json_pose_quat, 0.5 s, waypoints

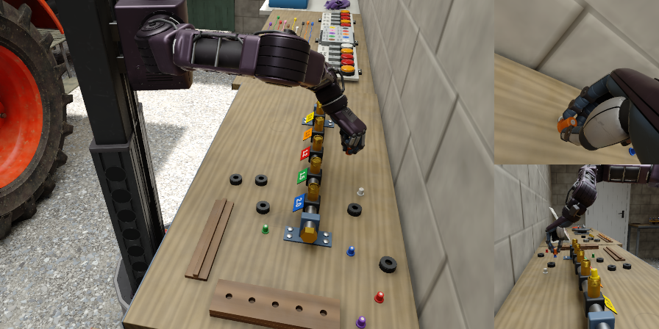R 529 -219 948, 0 0 -100, 77 -64 0, 5, tips 12 31 105, 20 49 106, 5 47 105, -8 35 50, -18 34 45. Base. Camera 189 -998 1495, 7 80 -60, 100 -9 0
{"arm": {"position": [0.529, -0.219, 0.948], "rotation": [0.001, 0.905, 0.426, -0.001], "gripper": 0.005, "thumb": [0.012, 0.031, 0.105], "index": [0.020, 0.049, 0.106], "middle": [0.005, 0.047, 0.105], "ring": [-0.008, 0.035, 0.050], "little": [-0.018, 0.034, 0.045]}, "base": [0.000, 0.000, 0.000]}

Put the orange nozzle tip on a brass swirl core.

{"arm": {"position": [0.500, -0.107, 0.988], "rotation": [0.000, 0.826, 0.563, -0.003], "gripper": 0.000, "thumb": [0.013, 0.037, 0.103], "index": [0.019, 0.045, 0.105], "middle": [0.005, 0.045, 0.104], "little": [-0.018, 0.034, 0.046]}}
